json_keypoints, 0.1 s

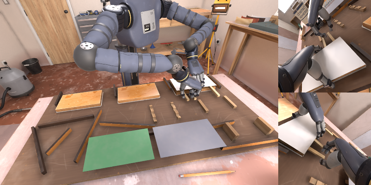R 501 -168 56, 0 0 -100, 61 79 0, 24, tips 15 27 124, 24 66 125, 6 66 125, -10 40 66, -21 39 60. L 454 -32 34, 0 0 -100, -78 63 0, 96, tips 15 22 117, 21 -115 119, 4 -115 120, -13 -115 116, -28 -109 99. Base. Camera 669 -673 482, -55 55 -63, 74 67 -6
{"right": {"points": [501.3, -168.0, 175.6, 487.7, -185.6, 55.6, 514.8, -150.5, 55.6], "thumb": [14.7, 26.9, 124.3], "index": [24.1, 66.4, 125.4], "middle": [5.9, 66.2, 125.4], "ring": [-9.9, 40.0, 65.9], "little": [-21.1, 39.5, 59.5]}, "left": {"points": [453.3, -32.4, 154.1, 408.8, 4.5, 34.0, 498.8, -68.8, 34.2], "thumb": [14.6, 22.4, 117.0], "index": [20.8, -115.2, 119.0], "middle": [3.8, -115.2, 120.3], "ring": [-12.6, -115.5, 116.5], "little": [-27.7, -109.0, 99.1]}, "base": [0.0, 0.0, 0.000]}

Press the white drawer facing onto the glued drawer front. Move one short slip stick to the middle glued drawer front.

{"right": {"points": [501.5, -168.1, 170.7, 487.9, -185.7, 50.7, 515.0, -150.6, 50.7], "thumb": [14.9, 26.6, 124.4], "ring": [-9.9, 40.0, 66.1], "little": [-21.5, 39.3, 58.9]}, "left": {"points": [453.2, -32.5, 154.1, 408.7, 4.4, 34.0, 498.7, -68.9, 34.3], "thumb": [15.6, 20.4, 117.8], "index": [20.7, -114.5, 118.4], "middle": [3.8, -115.4, 119.4], "ring": [-12.7, -111.9, 118.6], "little": [-28.4, -109.4, 98.8]}}
